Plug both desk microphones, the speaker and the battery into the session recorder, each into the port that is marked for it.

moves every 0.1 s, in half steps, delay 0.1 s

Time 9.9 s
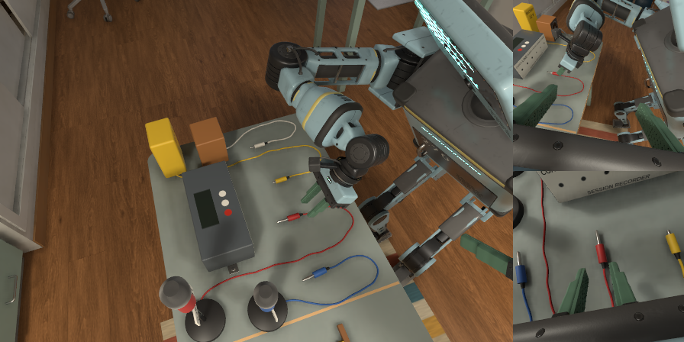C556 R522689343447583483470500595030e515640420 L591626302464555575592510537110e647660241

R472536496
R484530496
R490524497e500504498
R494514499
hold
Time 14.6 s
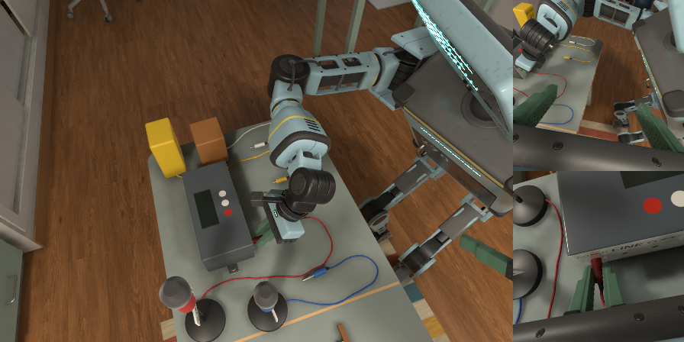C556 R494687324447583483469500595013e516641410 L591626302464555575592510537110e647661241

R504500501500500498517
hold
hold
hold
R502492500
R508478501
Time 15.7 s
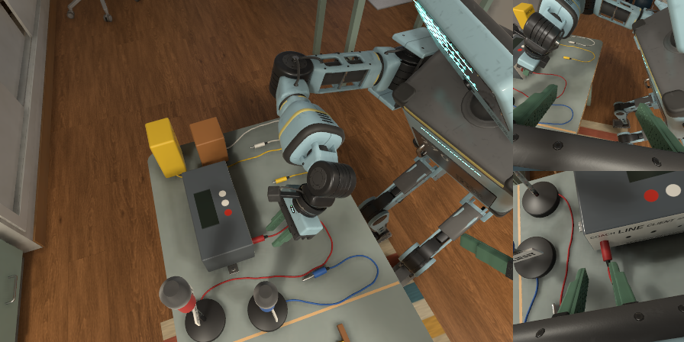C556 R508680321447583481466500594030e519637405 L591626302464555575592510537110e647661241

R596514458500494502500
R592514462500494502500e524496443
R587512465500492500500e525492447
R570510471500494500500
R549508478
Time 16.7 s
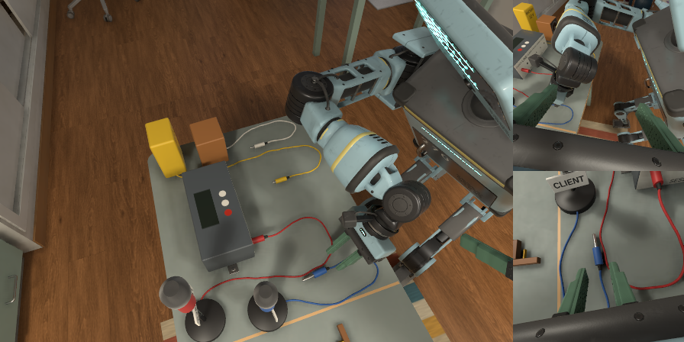C556 R537684309447582477459500591030e526637388 L591626302464555575592510537110e647660241

R494506497500500500492
R485514494
R477524489
R471532488
R473536488
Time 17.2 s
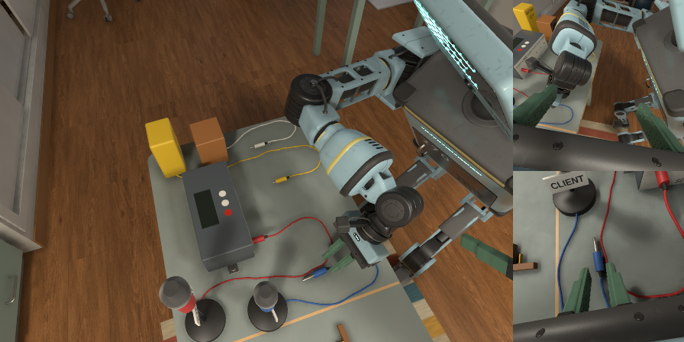C556 R533689307447582477459500591022e526640388 L591626302464555575592510537110e647660241

R479530491
R489522490
R500514486
R504508482
R507506481
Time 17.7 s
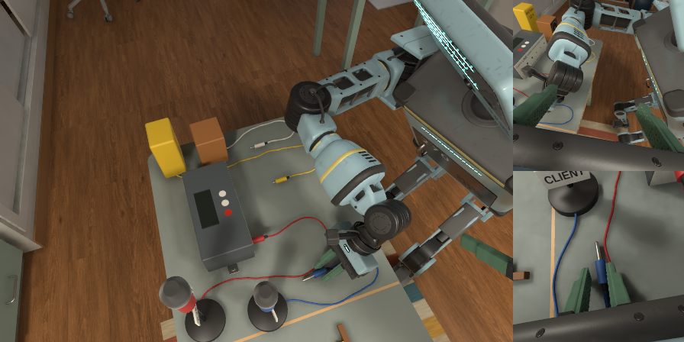C556 R531694304447582477459500591022e527643386 L591626302464555575592510537110e647660241

R506506487
R504510497
R501510504
hold
R500502502500502500500
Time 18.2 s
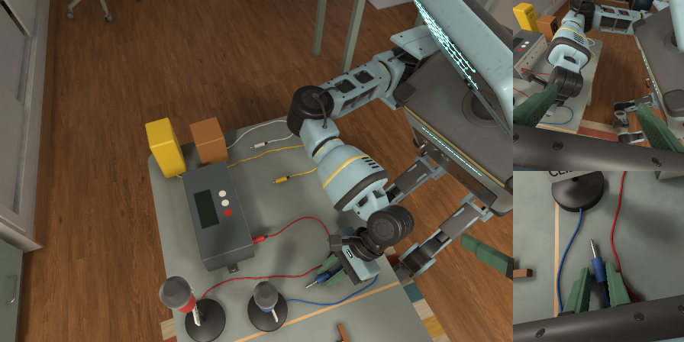C556 R532696302447581476459500591022e527644384 L591626302464555575592510537110e647660241

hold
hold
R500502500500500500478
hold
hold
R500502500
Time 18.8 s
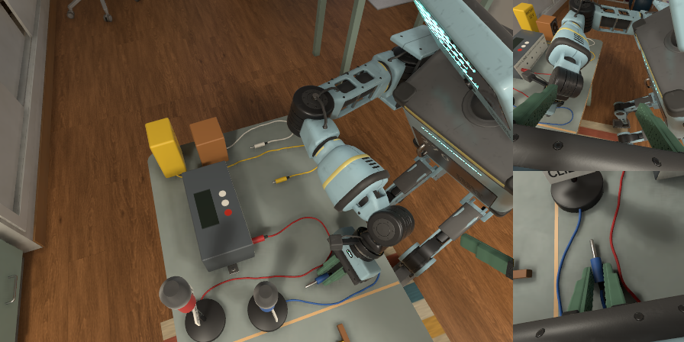C556 R532696303446581477460500592014e527644384 L591626302464555575592510537110e647660241

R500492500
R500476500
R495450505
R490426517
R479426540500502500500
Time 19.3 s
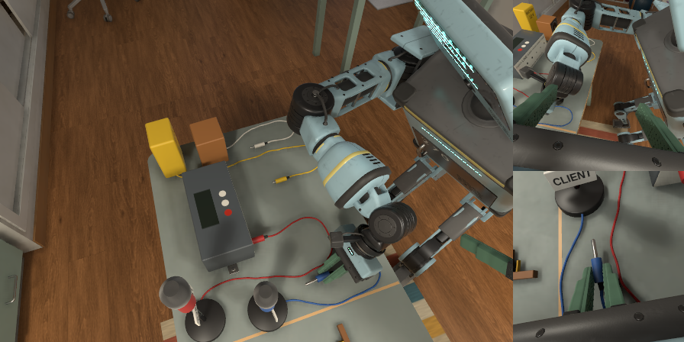C556 R531689304447581477460500592014e527639387 L591626302464555575592510537110e647660241

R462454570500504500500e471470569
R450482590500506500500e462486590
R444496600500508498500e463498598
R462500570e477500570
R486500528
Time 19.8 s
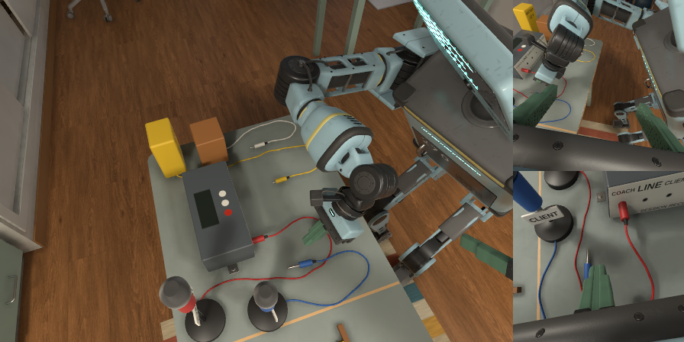C556 R519680324446582479464501593000e518636407 L591626302464555575592510537110e647661241

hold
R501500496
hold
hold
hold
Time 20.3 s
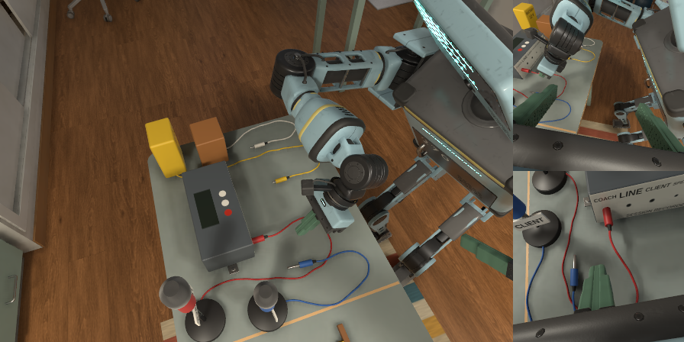C556 R519680325446582479464500593000e518635407 L591626302464555575592510537110e647661241

R508508487500504500522
R516516470500510500500
R527528449500518500500
R533538438500522500500
R519542450502518502500
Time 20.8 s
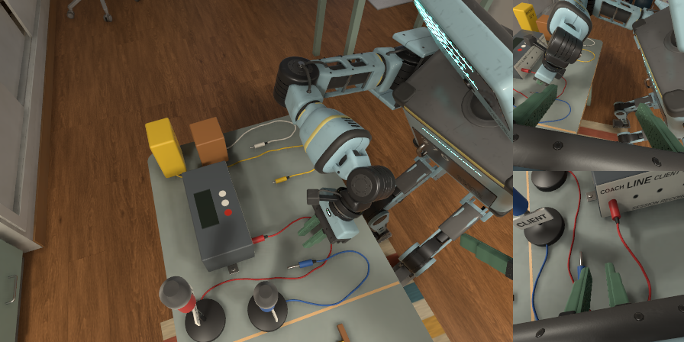C556 R522683319445582483471500596022e521637399 L591626302464555575592510537110e647661241

R498542471500510502500
R485536488
R486530498
R491520509500500500500
R494512517
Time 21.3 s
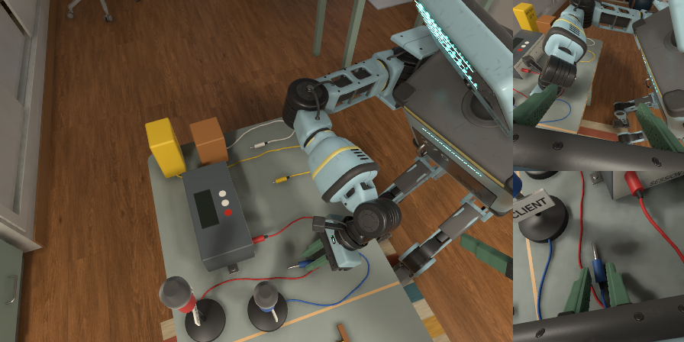C556 R522694312443581488480500598022e524643390 L591626302464555575592510537110e647661241

R498510514
R501512504
R502508498
hold
hold
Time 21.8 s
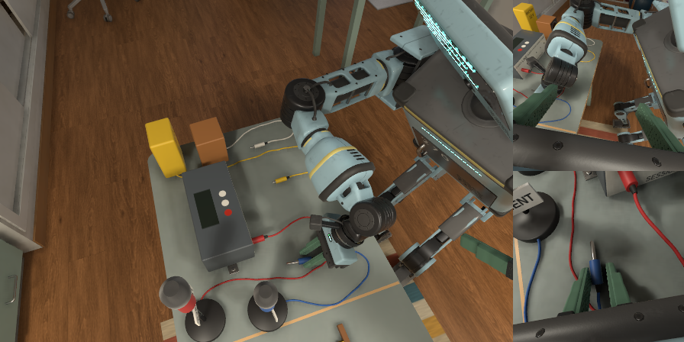C556 R522696314443581488480500598022e523644391 L591626302464555575592510537110e647661241

R500502498500500498478
hold
R500502498500500500500
hold
R500496498
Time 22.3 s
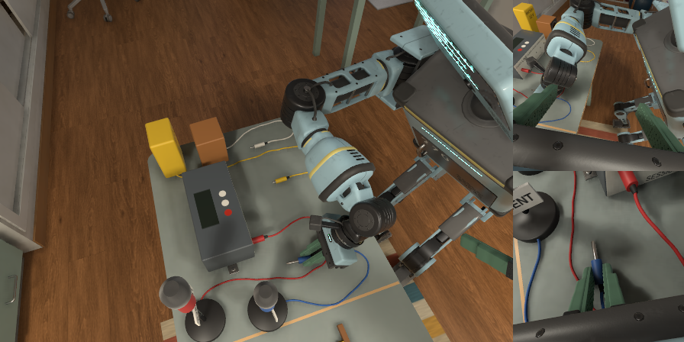C556 R522696314443581489480500598014e524644391 L591626302464555575592510537110e647661241

R500480498
R498456502
R494430513e499456520
R485426534500498500500
R471448563500494500500
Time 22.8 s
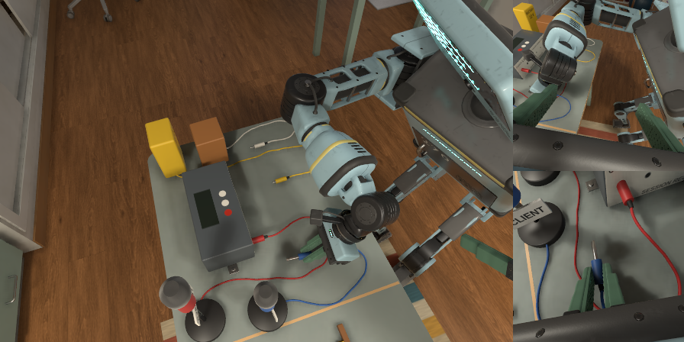C556 R521685316443581488480500598014e523637395 L591626302464555575592510537110e647660241

R458476587500492500500
R453490597500490500500
R453498597500490500500
R452506588500492500500e486504607
R452514572502494500500
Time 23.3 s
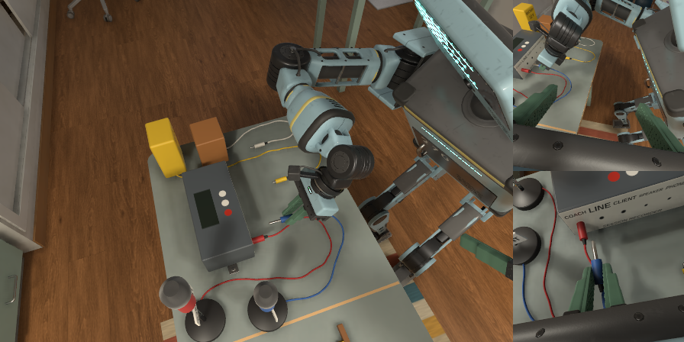C556 R509680339444581483472501596014e515637423 L591626302464555575592510537110e647661241

R454524544502496500500
R459530521
R467530502
R476522495
R488512496
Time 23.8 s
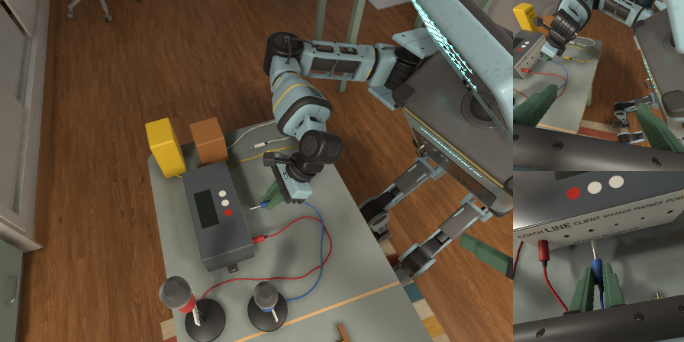C556 R499686346445581483469500595014e514640431 L591626302464555575592510537110e646661241

hold
hold
hold
R492498497
R484496496
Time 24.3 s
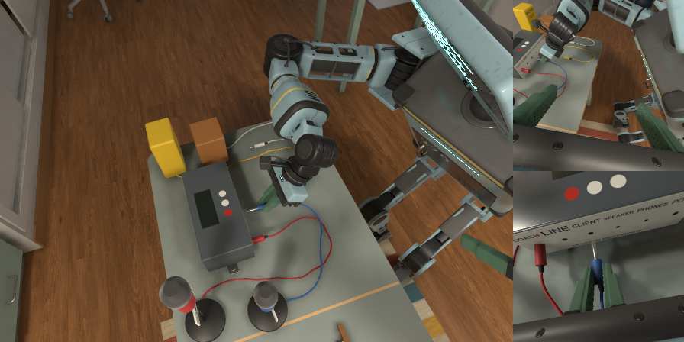C556 R498688346444581482470500595014e514641431 L591626302464555575592510537110e646661241

R482498496
R483500494
R481500493
R477500493
R475500493
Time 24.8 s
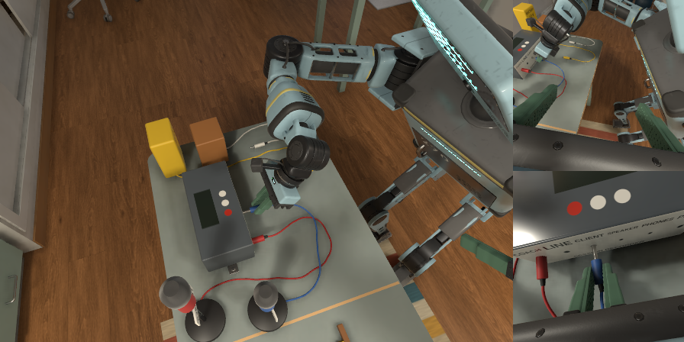C556 R493687344445581482469500595014e514642430 L591626302464555575592510537110e646661241

R475500493
R475500493
R471500492
R467500492
R469498492
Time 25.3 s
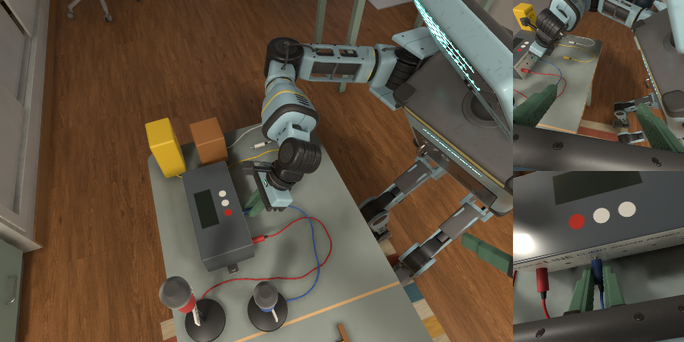C556 R488687343446582483469499595014e514643429 L591626302464555575592510537110e647661241

hold
R476498495
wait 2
R484498496
R490498499
R498498500e501494508
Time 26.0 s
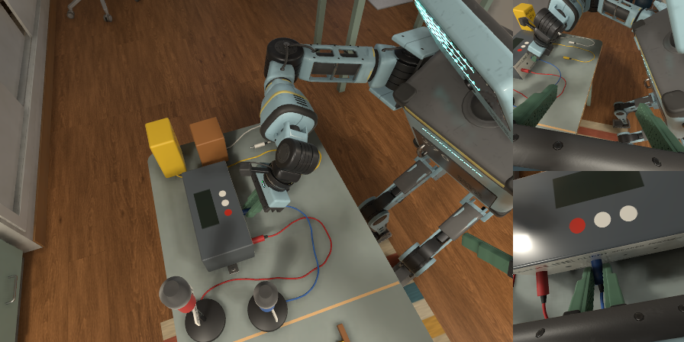C556 R488687343446582483469499595014e514643429 L591626302464555575592510537110e646661241

R502498500e501492508
R504498501
hold
hold
R504498503500500500516
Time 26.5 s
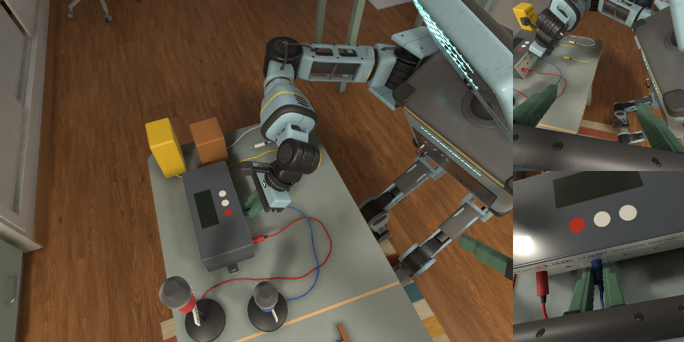C556 R488688343445581482469500595014e514642429 L591626302464555575592510537110e647661241

hold
hold
hold
R502492500
R508478501
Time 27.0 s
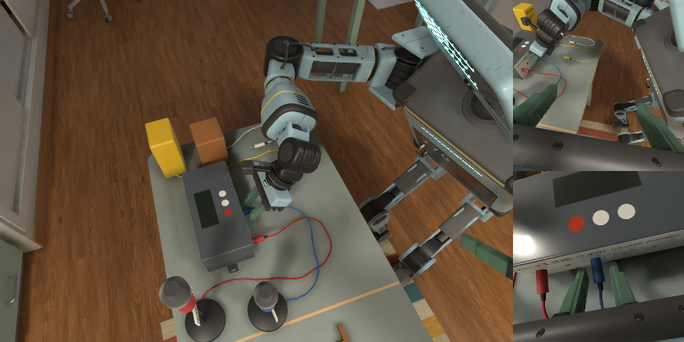C556 R488687343445581483469500595030e514642430 L591626302464555575592510537110e647661241

R522468513
R540464532
R554474550500498498500
R562494563501498496500
R567510572501498494500e510496564
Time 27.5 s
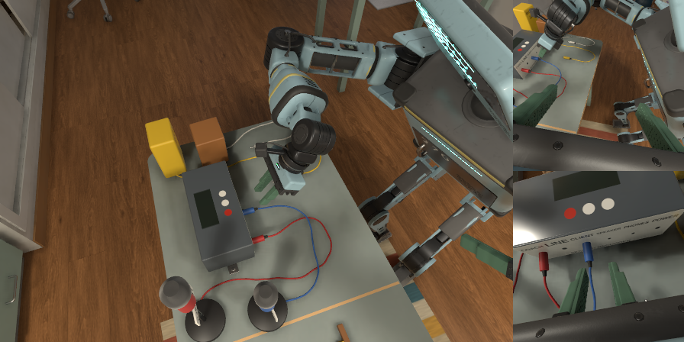C556 R500680353446582482468500595030e515639439 L591626302464555575592510537110e647661241

R569516576503498494500
R565514571503498494500
R560512565503498494500
R549512553503498496500
R535510537501498496500
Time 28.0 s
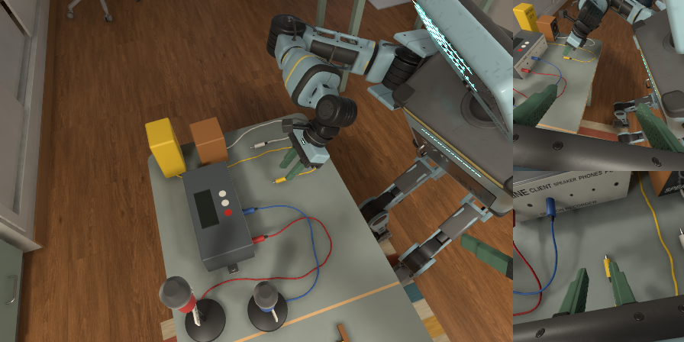C556 R516684371449584482466500594030e517640453 L591626302464555575592510537110e646661241

R519506521
R507502509
hold
hold
R494510497
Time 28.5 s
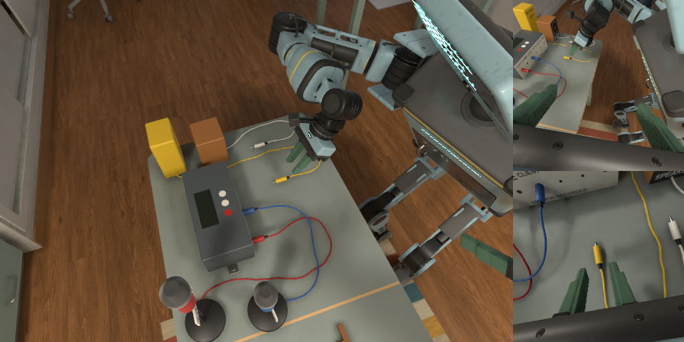C556 R518684374450585482466500594030e518641456 L591626302464555575592510537110e646661241

R487522494
R477534493500502500500e497512496
R473540492e499510496
R479536493e497514496
R484530496
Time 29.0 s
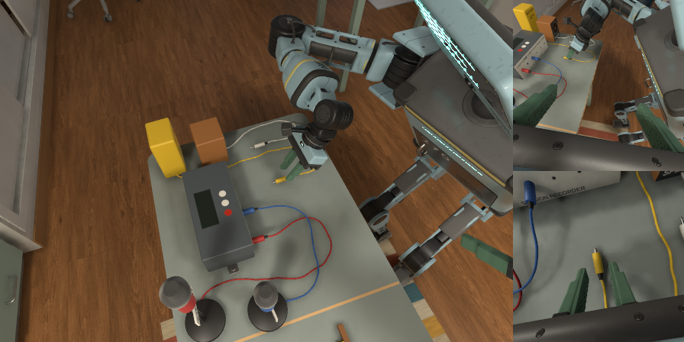C556 R513693372450585483467500594030e517644455 L591626302464555575592510537110e647661241

R488520496
R492518497
R496510497
R498504500
hold
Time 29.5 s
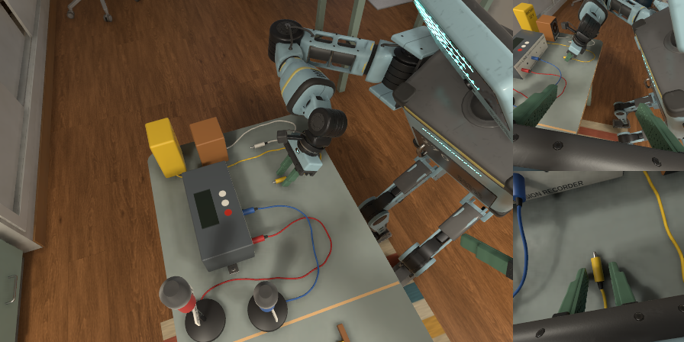C556 R511696371450585482467500594030e517646455 L591626302464555575592510537110e647661241

hold
R498502500500502500470
hold
R498502500500500500500
R500502498
hold
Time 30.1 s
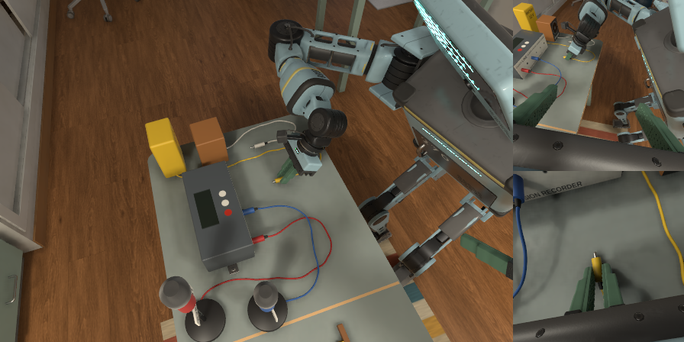C556 R511696372450585483468500595011e517646455 L591626302464555575592510537110e647661241

hold
R500496500
R498482500
R488466500
R471454504
R448458509500502500500
R424476512e510492519
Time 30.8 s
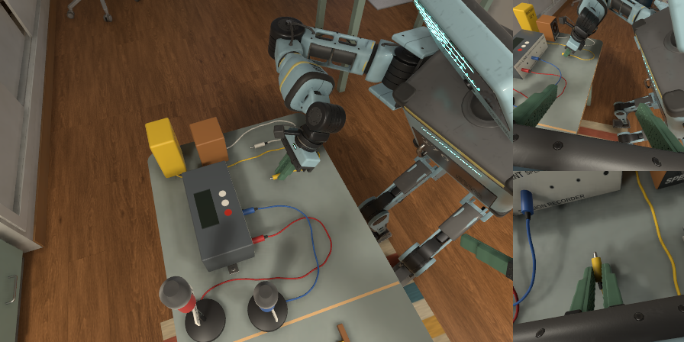C556 R506689372450585483468500595011e518643457 L591626302464555575592510537110e647661241

R416494513500502500500
R420498511500502502500
R437500506500502502500
R456502500
R476502497
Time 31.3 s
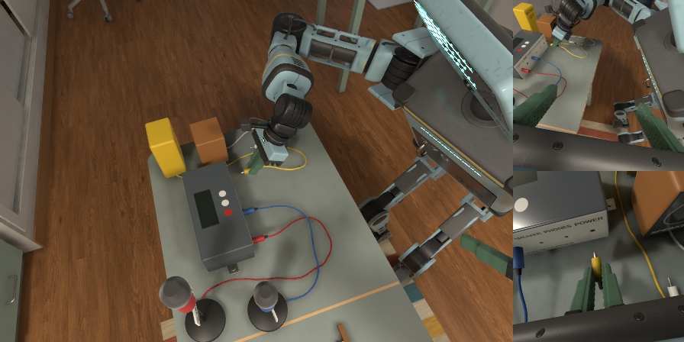C556 R488687374450585484469500595011e519644460 L591626302464555575592510537110e647661241

R490500497
R498500500
hold
hold
R494500497
R489498494
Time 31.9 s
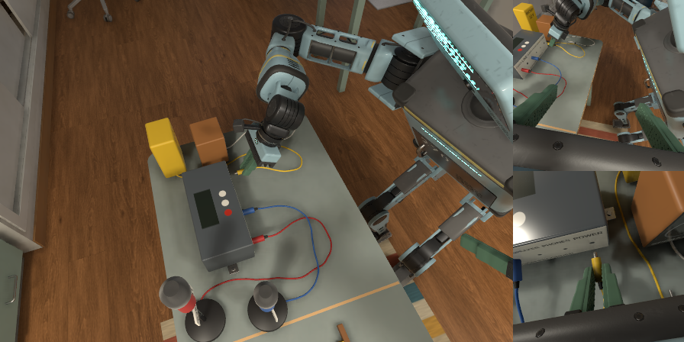C556 R485687374449585484469500595011e519644459 L591626302464555575592510537110e647661241

R485498494
R485500494
R484500496
R484500496
R482498496
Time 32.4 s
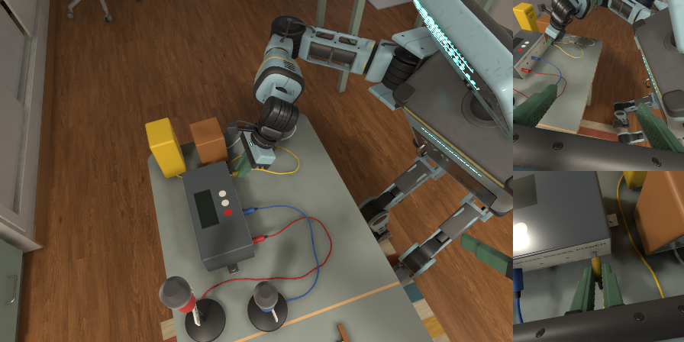C556 R481687372450585484469500595012e518645457 L591626302464555575592510537110e647661241

R478500495
R474500495
R471500492e497496494
Re501494494
hold
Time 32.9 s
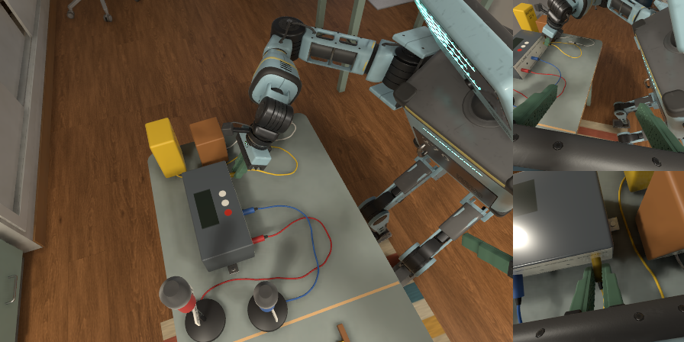C556 R480687371452586484469500595012e517644456 L592626302464555575592510537110e647660241

hold
hold
R484500498
R490500499
R498498500
R502498502
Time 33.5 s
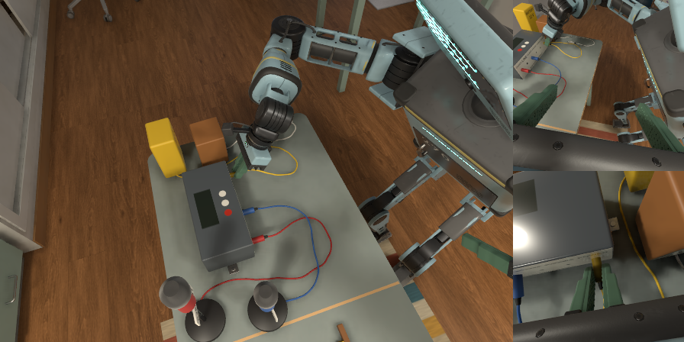C556 R480687371451585484469500595011e518644456 L591626302464555575592510537110e647661241

R504498503
hold
hold
R504498501500500500519
hold
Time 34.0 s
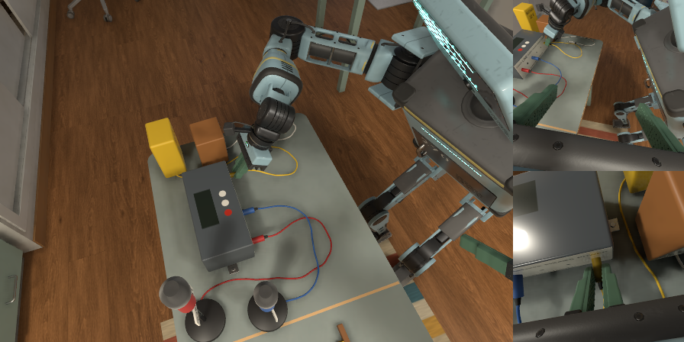C556 R480687371449585483469500595011e518644457 L591626302464555575592510537110e647661241

hold
hold
R502494502
R506480503
R516468514
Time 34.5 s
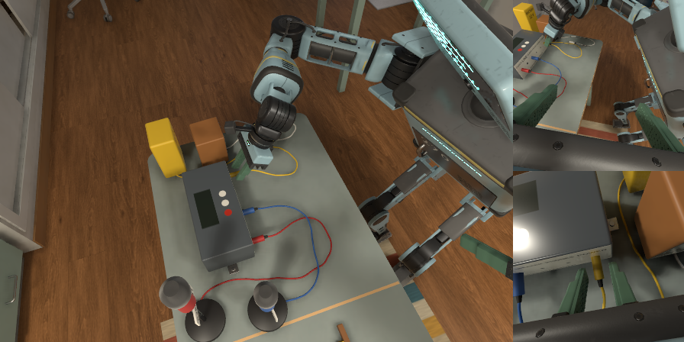C556 R480686372449585484469500595030e518644457 L591626302464555575592510537110e647661241

R532464533
R541474554500500498500
R547494569500498498500
R550510579e542510576
R549516583502498498500e550510579
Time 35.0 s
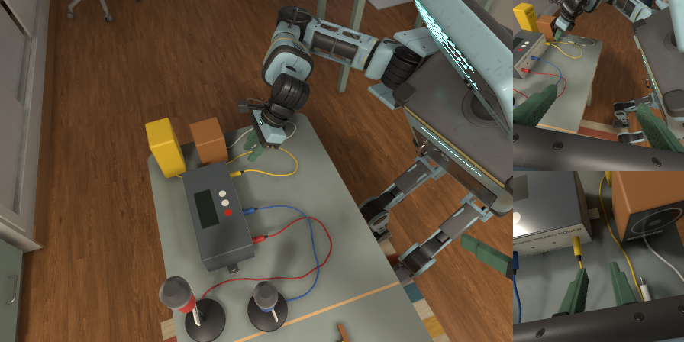C556 R490681385450585483468500595030e523643468 L591626302464555575592510537110e647661241

R548514579503498496500
R545514571501498496500
R537512557
R525508540
R513504522
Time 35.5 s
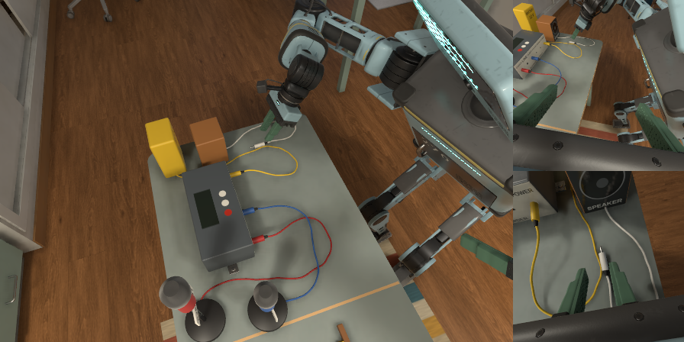C556 R501684404452586483467500594030e537648489 L591626302464555575592510537110e647661241

R505502509
hold
hold
R494510497
R488522496
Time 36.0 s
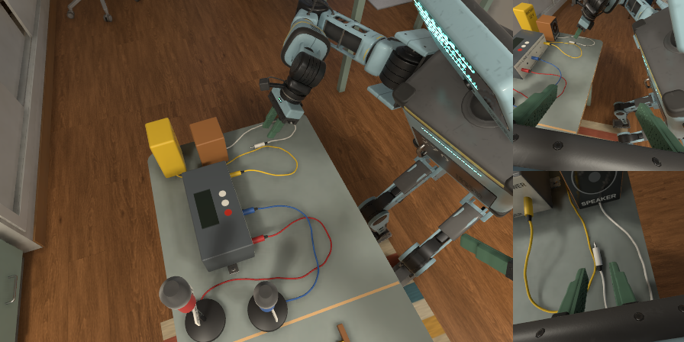C556 R502685405452586483467500594030e538649490 L591626302464555575592510537110e647661241

R483534494
R479540491
R483536492500498500500
R486528496
R490522497
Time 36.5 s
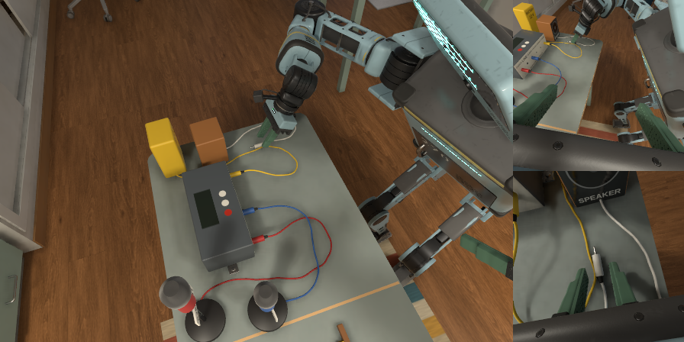C556 R497694404452586483466500594030e537651489 L591626302464555575592510537110e647661241

R494518497
R496510497
R498504500
hold
hold
R500502500500500500469
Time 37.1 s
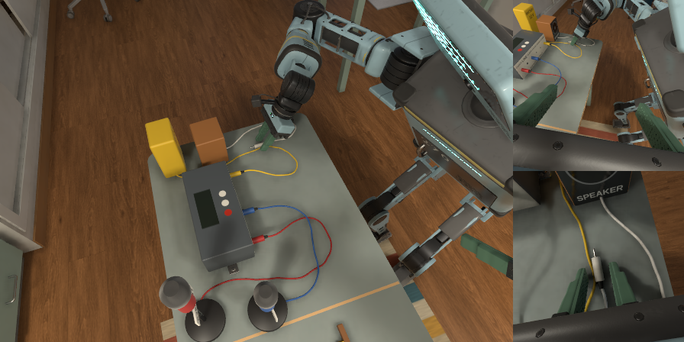C556 R496696403452586483466500594030e536651488 L591626302464555575592510537110e647661241

hold
hold
hold
hold
hold
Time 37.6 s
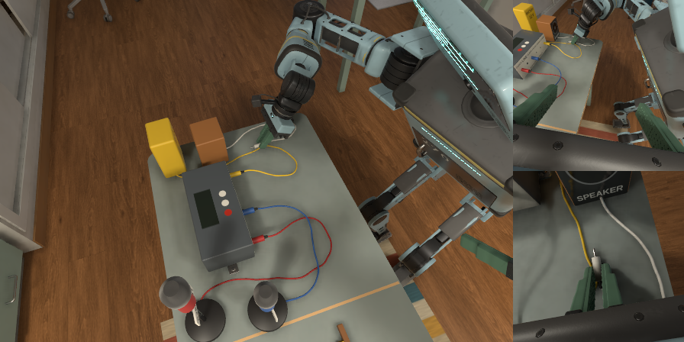C556 R496696403452586483466500594010e536651488 L591626302464555575592510537110e647661241

R498494500
R498478500
R499454496
R502430488
R503428466e473468464
R503448432500502500500e450462437
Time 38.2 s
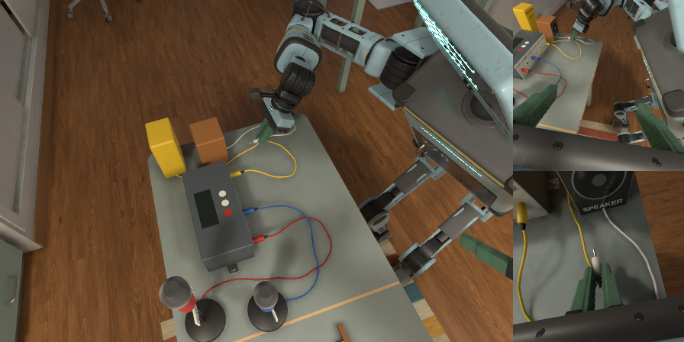C556 R496685401452586483467500594010e533647485 L591626302464555575592510537110e647661241

R504472408e439464413
R506490396500502500500e439470399
R506498394500502500500e445478396
R506500394e454480391
R503504402500502500500e465484398
